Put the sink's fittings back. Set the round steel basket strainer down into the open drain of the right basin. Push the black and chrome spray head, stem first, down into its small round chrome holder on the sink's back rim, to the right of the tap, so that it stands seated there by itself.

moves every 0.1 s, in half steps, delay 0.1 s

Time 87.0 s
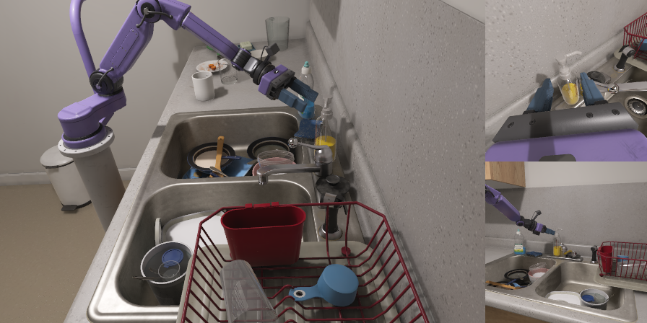C534 R537605465576539447443500418054e437546507

R503500499
hold
hold
R508504494
R519510487
R534518479
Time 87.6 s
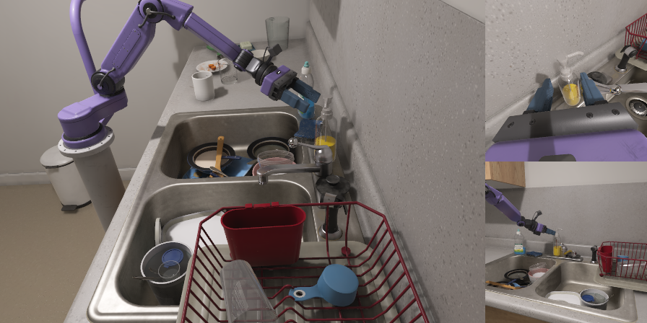C534 R538605465576539447443500418054e439547506

R544522474
R541520475
R531514480
R518508489
hold
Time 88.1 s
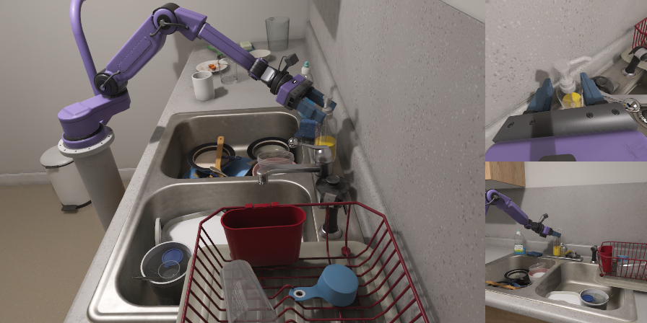C534 R548610459576539447443500418054e448554502

R502500501
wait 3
R500500500500500500460
R500500500500500500460
R500500500500500500460
hold
R500500500500500500460
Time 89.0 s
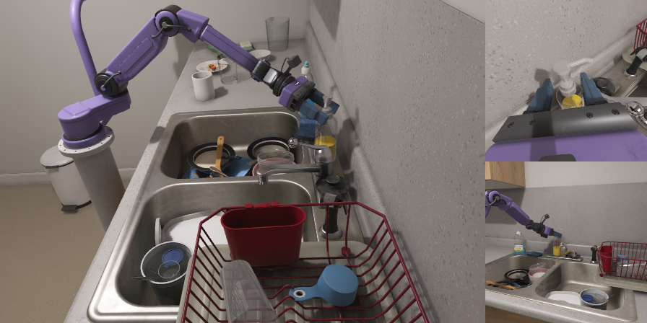C534 R549611458576539448443500418043e449554501

R499508502500500500490
R497508501502500501490
R498508499502500501490
hold
R499508502501500503500
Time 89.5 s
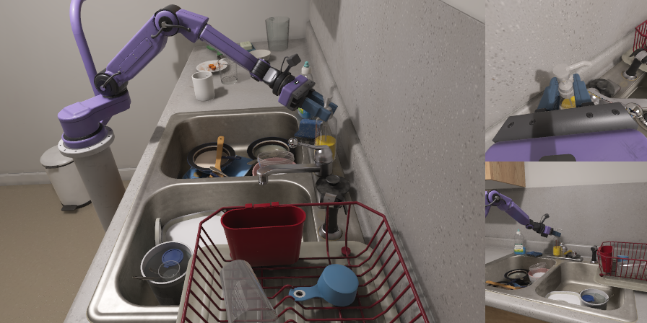C534 R549610458576537447443500418029e449554501

hold
hold
hold
R498496499
R498482499
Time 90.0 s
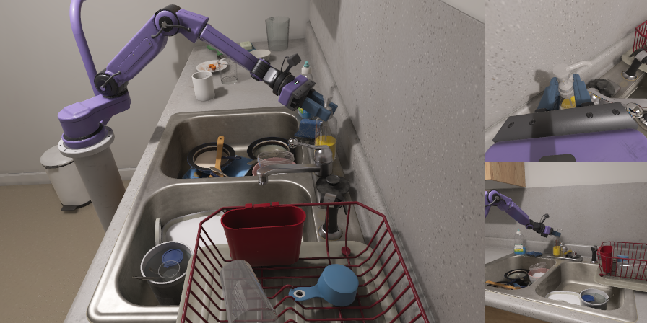C534 R549610458576537447443500418029e449554501

R500452500
R502430501
R502416501
R500412500
R499412497
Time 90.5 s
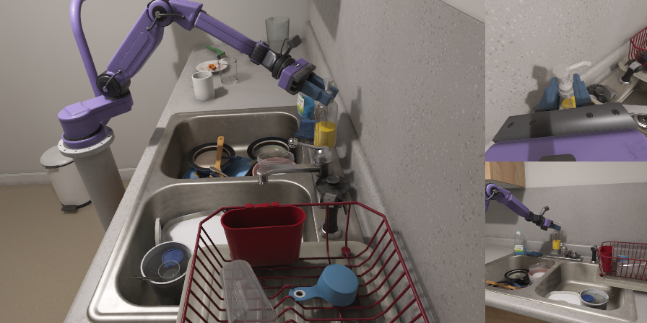C534 R549596458576539447443500418029e445546500

R502414488
R503426463
R502442438
R503466417
R504490407
